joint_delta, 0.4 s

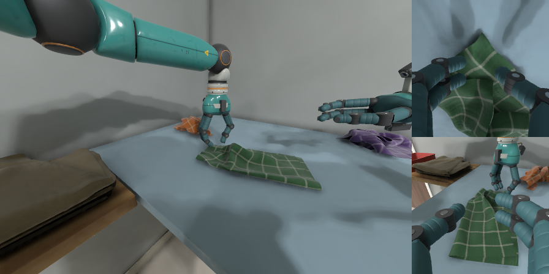R joints 52 61 -26 76 145 -76 2, 528 -205 105, 0 99 -17, 100 0 -1, 35, tips 0 -27 145, 12 25 147, -12 25 147. L joints 99 29 -72 57 -96 85 -8, 610 55 -6, -1 -1 -100, 55 -83 0, 33, tips 0 26 145, 12 -25 147, -12 -25 146. Torso joints 423. Base. Head 10 22. Camera 193 16 173, 91 16 -38, 17 -98 0

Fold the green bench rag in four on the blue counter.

R500500500500500500500501t500500500i500500500m500500500 L491497496503495491504501t500500500i500499500m500500500 B500500500
